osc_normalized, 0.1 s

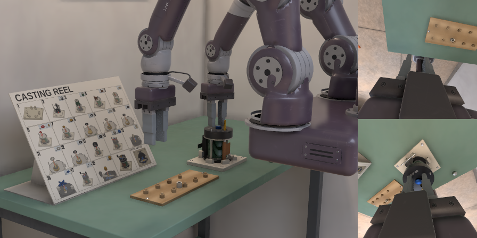R 474 -256 980, -1 1 -100, -46 -89 0, 25. L 370 189 1033, 0 0 -100, -1 -100 0, 32. Base. Camera -401 1183 1348, 57 -80 -21, -81 -58 1

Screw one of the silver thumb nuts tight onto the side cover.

[-0.011, -0.032, 0.074, 0.011, 0.007, 0.097, 0.32, 0.000, 0.000, 0.000, 0.000, 0.000, 0.000, 0.32, 0.000, 0.000, 0.000]
